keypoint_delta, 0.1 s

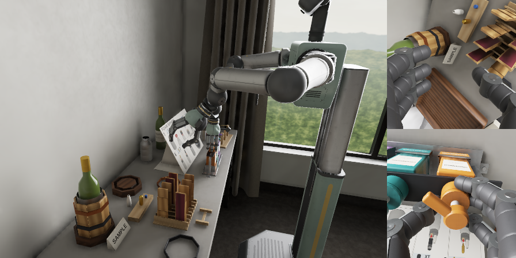R 124 601 1287, -1 100 0, -7 0 -100, 27, tips 0 -19 144, 23 12 146, 0 26 147, -23 8 144. L -47 401 915, -61 79 -3, 78 61 11, 48, tips 0 34 145, 23 -32 147, 0 -32 147, -23 -32 147. Base. Camera 1533, 1 36 93, 100 -3 0

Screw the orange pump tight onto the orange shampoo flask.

R502501500510500482488499518t500514495i500493497m500484496r500499500 L500500500496497499503502500t500500500m500500500r500500500 B500500500
